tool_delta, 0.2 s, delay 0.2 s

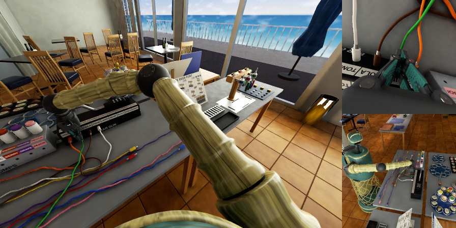R -525 541 477, -3 100 5, -80 0 -61, 0. Base. Camera 1427, 0 62 78, 100 0 0

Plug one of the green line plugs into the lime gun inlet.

R500500500500500500500 B500500500
